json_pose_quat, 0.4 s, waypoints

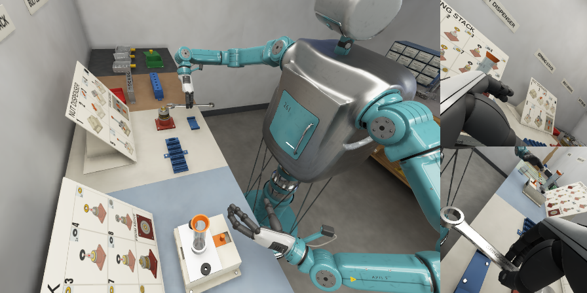R 415 -386 109, -1 5 -100, 17 99 4, 15, tips 15 32 123, 20 62 125, 4 62 125. L 394 223 155, 3 -100 -6, -98 -2 -21, 96, tips 15 12 123, 21 -106 124, 4 -106 125. Base. Camera 616 441 641, -32 -65 -69, -93 35 10
{"right": {"position": [0.415, -0.386, 0.109], "rotation": [0.008, -0.084, -0.996, -0.022], "gripper": 0.015, "thumb": [0.015, 0.032, 0.123], "index": [0.020, 0.062, 0.125], "middle": [0.004, 0.062, 0.125]}, "left": {"position": [0.394, 0.223, 0.155], "rotation": [0.423, 0.467, -0.557, 0.541], "gripper": 0.096, "thumb": [0.015, 0.012, 0.123], "index": [0.021, -0.106, 0.124], "middle": [0.004, -0.106, 0.125]}, "base": [0.000, 0.000, 0.000]}

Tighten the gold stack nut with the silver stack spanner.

{"right": {"position": [0.446, -0.382, 0.107], "rotation": [0.004, -0.092, -0.995, -0.027], "gripper": 0.000, "thumb": [0.016, 0.046, 0.119], "index": [0.020, 0.053, 0.122], "middle": [0.004, 0.058, 0.123]}, "left": {"position": [0.393, 0.223, 0.155]}}
